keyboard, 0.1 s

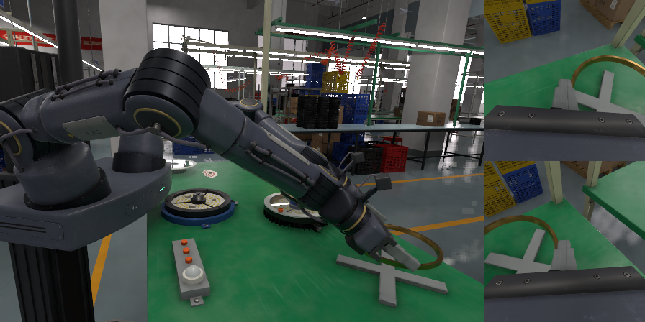R 321 289 457, 80 57 -17, -20 -1 -98, 0. L 359 289 653, 81 57 -13, -17 1 -99, 0. Base. Camera 385, 1 22 97, 100 -3 0

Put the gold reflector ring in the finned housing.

R> r16 L> r16
